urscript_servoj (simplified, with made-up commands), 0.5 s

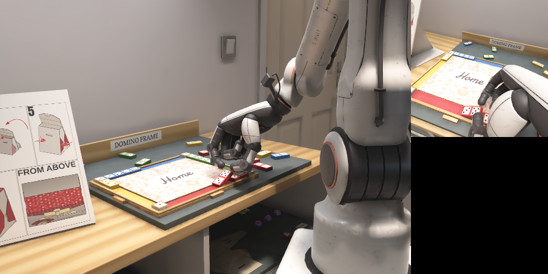R joints 64 -4 138 42 59 -88, 376 -222 54, 14 44 -89, 93 -37 -4, 8, tips 24 45 155, 26 86 157, 9 63 94, -14 59 84, -30 57 76. Torso joints 449. Base. Camera 50 648 372, 39 -89 -24, -92 -40 -2
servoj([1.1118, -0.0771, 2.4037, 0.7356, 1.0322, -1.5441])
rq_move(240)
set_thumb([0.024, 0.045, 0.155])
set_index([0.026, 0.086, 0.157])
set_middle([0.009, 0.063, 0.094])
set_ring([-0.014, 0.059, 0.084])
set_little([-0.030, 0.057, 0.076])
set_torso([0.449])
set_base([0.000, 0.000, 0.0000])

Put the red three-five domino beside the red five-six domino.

servoj([1.1192, -0.0416, 2.4125, 0.7763, 1.0035, -1.5843])
rq_move(250)
set_thumb([0.024, 0.048, 0.155])
set_index([0.026, 0.082, 0.157])
set_middle([0.009, 0.062, 0.105])
set_ring([-0.014, 0.057, 0.094])
set_little([-0.030, 0.055, 0.085])
